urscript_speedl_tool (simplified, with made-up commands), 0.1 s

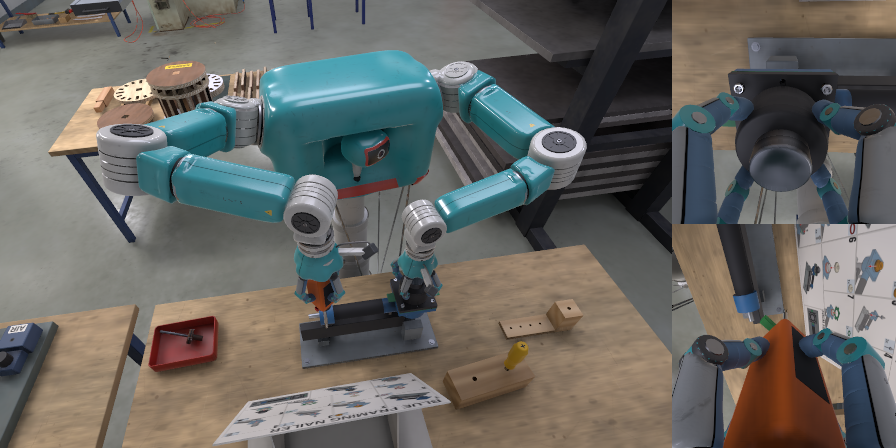R -55 576 377, -1 100 0, -71 -1 -70, 35, tips 0 -24 122, 24 0 122, 0 25 122, -24 0 122. L 150 733 483, 2 100 1, -60 2 -80, 64, tips 0 37 123, 39 0 123, 0 -41 123, -38 0 123. Base. Camera 962, -4 73 68, 100 5 0

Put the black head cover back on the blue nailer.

right: speedl(in_tool([0.000, 0.000, 0.000, 0.00, 0.00, 0.00]), a=5)
right: rq_move(215)
right: set_thumb([0.000, 0.000, 0.000])
right: set_index([0.000, 0.000, 0.000])
right: set_middle([0.000, 0.000, 0.000])
right: set_ring([0.000, 0.000, 0.000])
left: speedl(in_tool([0.001, 0.002, 0.018, 0.00, 0.00, 0.00]), a=5)
left: rq_move(155)
left: set_thumb([0.000, 0.083, 0.026])
left: set_index([0.120, 0.020, 0.050])
left: set_middle([-0.010, -0.130, 0.051])
left: set_ring([-0.120, 0.020, 0.040])
set_base([0.000, 0.000, 0.00])
